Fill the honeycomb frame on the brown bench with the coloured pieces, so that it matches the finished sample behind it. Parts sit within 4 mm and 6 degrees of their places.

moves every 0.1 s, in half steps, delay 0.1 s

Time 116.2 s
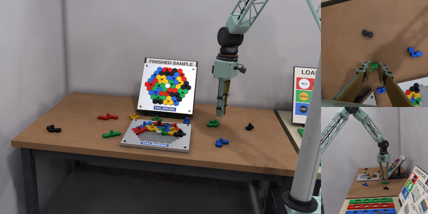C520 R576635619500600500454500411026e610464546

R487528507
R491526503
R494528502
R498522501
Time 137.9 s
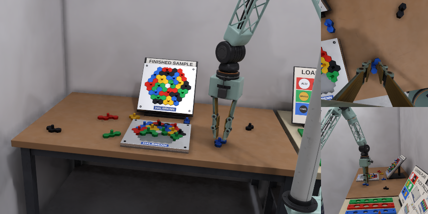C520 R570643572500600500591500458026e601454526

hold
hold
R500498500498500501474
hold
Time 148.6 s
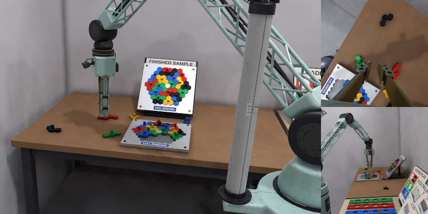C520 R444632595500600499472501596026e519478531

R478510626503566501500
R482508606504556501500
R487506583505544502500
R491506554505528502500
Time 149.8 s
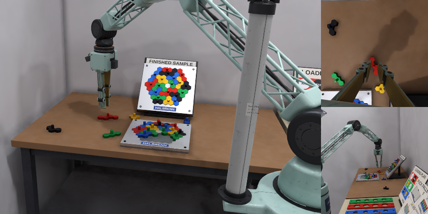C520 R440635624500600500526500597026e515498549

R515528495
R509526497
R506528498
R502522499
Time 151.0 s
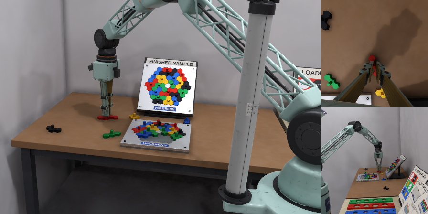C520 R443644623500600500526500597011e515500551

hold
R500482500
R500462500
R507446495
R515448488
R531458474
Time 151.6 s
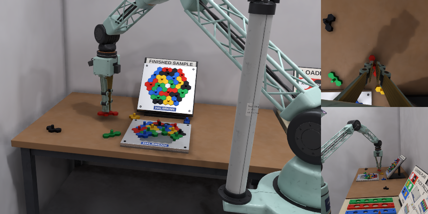C520 R443638623499600500526500597011e517496549

R547464460499498498500
R566478447
R581488436497498499500
R593498427497496497500
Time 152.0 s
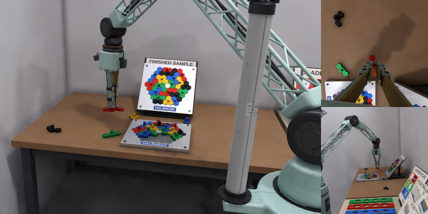C520 R452631615499600501525499597011e524484543

R598498421
R599498421496496495500
R599498421
R599500421494498496500
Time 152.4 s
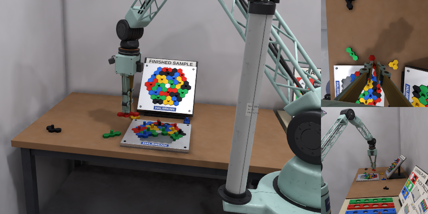C520 R471630600498600502522498597011e535468534

R599500421494496496500
R595500426
R586500432497498497500
R571506443496498495500
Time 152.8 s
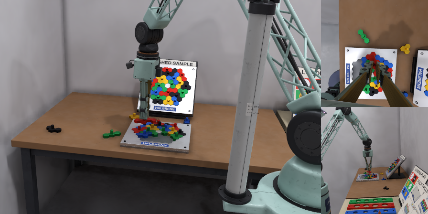C520 R491630584498600501520499598011e546457526

R555514457
R535518473496498495500
R520514485
R508506493
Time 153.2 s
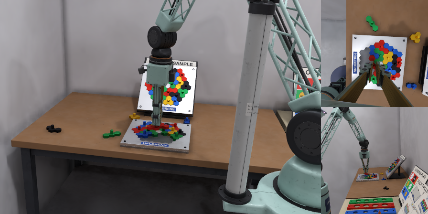C520 R503633574499600501519500598011e550453522

hold
hold
hold
R501502502
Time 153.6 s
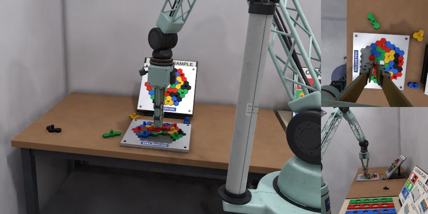C520 R504634574500600500519500598011e550453522

R501506502
R501510502
R500512500
R500512500
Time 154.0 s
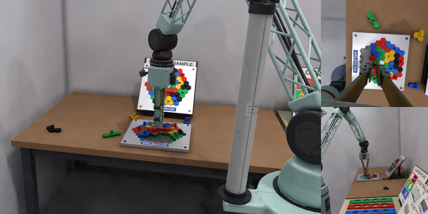C520 R504635574500600500519500598011e550454523

R500512500
R500512500
R500510500
R500510500
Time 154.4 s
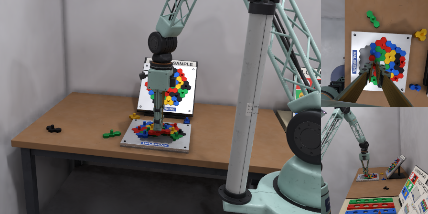C520 R504638574500600500519500598011e548455525

R500510500
R500512500
R500512500
R498512501
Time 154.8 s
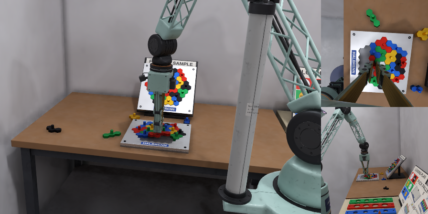C520 R504640574500600500519500598011e547456526

R499510503500504500500
R499508503
R501504502
R501502502
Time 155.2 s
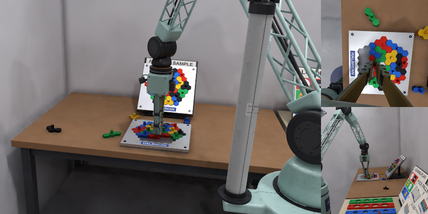C520 R504642574500600499520500598011e546458527

hold
hold
R500500500
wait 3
R500500500500500500510
R500500500500500500508
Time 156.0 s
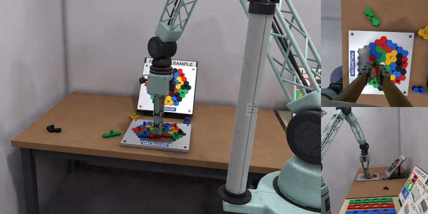C520 R504642574500600500520500598011e546458527

hold
hold
hold
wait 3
R500480500
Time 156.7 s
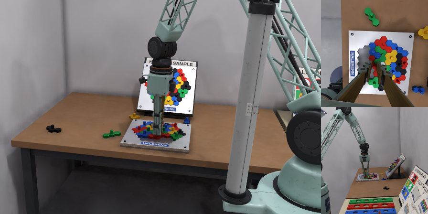C520 R504642574500600500520500598019e546458527

R500460500
R492450503500502500500
R480460503500508500507
R457474504500516500500
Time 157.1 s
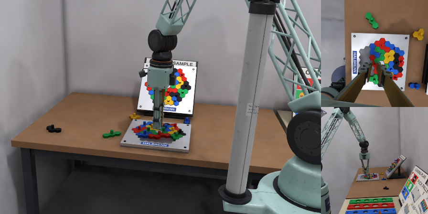C520 R503635574500600500521500598019e549454524

R436484505500522500500
R408496509500530500500
R389500509500538500500
R375500512500542500500
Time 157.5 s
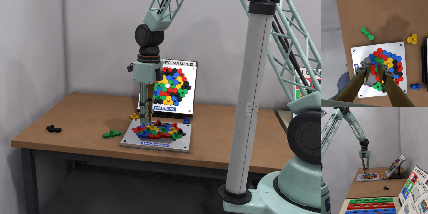C520 R489631576500600500539500592026e544456522

R369502512501544502500
R364502512501546504500
R362502512501546504500
R365500513501546504500
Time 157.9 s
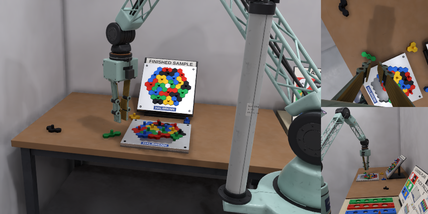C520 R462631578502600500566499575026e529465523

R365502513501546504500
R365502513502546506500
R363504514502546506500
R362502512502546506500
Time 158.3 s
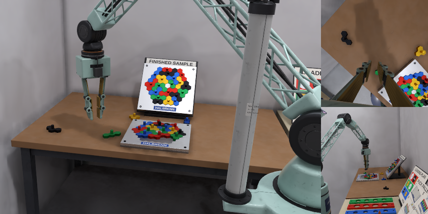C520 R434631581502600499587498549026e514478524

R365502513502546506500
R371502513502544506500
R381504512502540506500
R400506510502534506500
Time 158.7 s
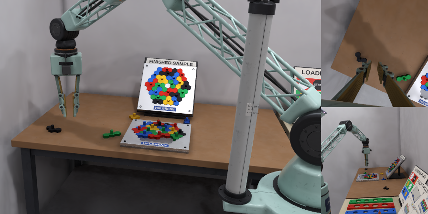C520 R407631583502600499598498519026e498496526

R422510508502526506500
R451510506504516505500
R472512505502510506500
R488508502
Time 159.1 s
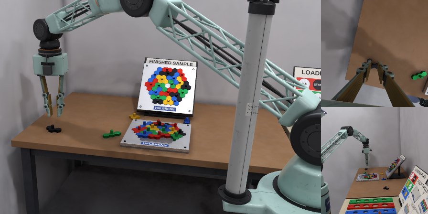C520 R393633584502600500600498502026e489511527

hold
hold
hold
R501514496
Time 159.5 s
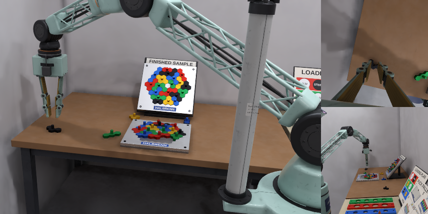C520 R392633584500600500600500501026e488512527

R500526489
R499532485
R499528485
R500526489
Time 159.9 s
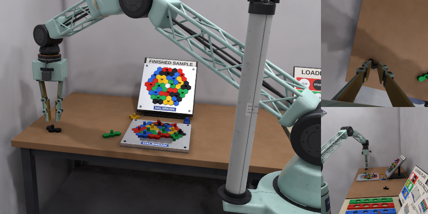C520 R392638582500600500600500501026e488512526

R501528496
R502524499
R500516500
R500506500
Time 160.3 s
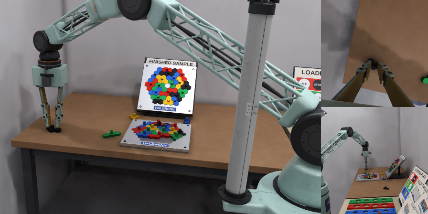C520 R393644581500600500600500501026e487513526

hold
R500500500500500500474
hold
hold
hold
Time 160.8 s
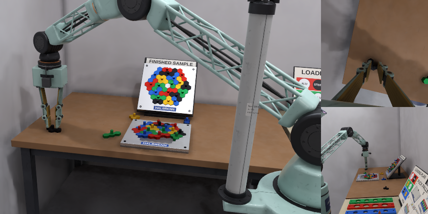C520 R393644581500600500600500501021e487514526

hold
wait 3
R500482500
R500462500
R508446499500494500500
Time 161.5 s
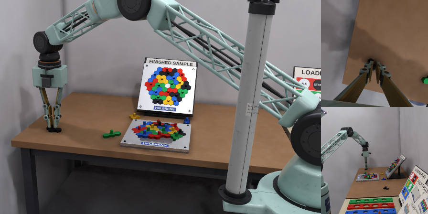C520 R393643581500600500600500501011e487513526

R518448498500488500500
R539458495499474498500
R557464493499462498500
R580478491499446498500
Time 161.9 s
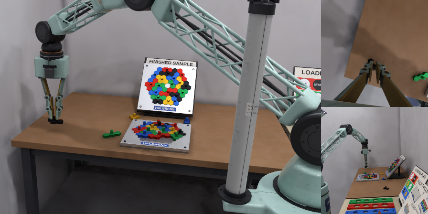C520 R396633581499600500599501510011e491505525

R598488489499434498500
R610496487499428498500
R614498486499426496500
R614498486498424494500
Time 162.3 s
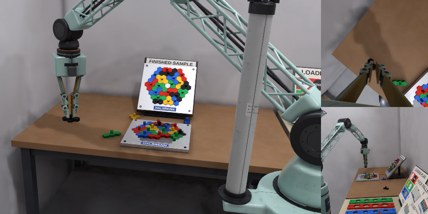C520 R415631579498600501585501552011e503488522

R614498488498424494500
R614500488498424494500
R614498486498422494500
R612500488500422494500
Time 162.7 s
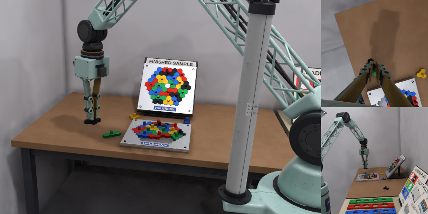C520 R438630576498600501546500589011e516474521

R614498488501424496500
R614498488499424496500
R614498488498424494500
R612500488498424494500
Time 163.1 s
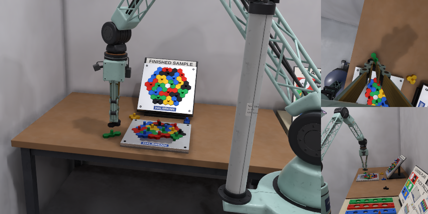C520 R462630573498600501492499600011e529463519

R610500487500426494500
R608500488501426496500
R607500486501426496500
R608500488499426496500
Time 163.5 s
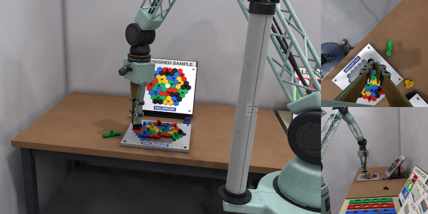C520 R484630570498600501441498581011e542455518

R606498488499428496500
R600500490498434494500
R584508492500444494500
R563514493501456496500
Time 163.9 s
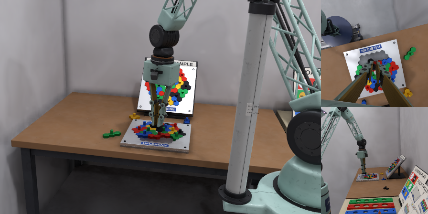C520 R506630568498600500409498542011e553449518

R539516495501472496500
R520514497499486496500
R506508500
R503502501499498498500
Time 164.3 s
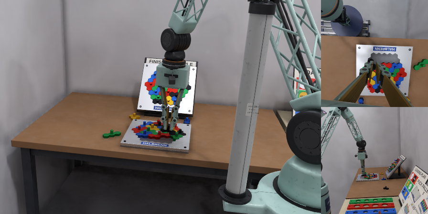C520 R516633566499600500402499520011e557448519

hold
hold
R498502501
R500504500
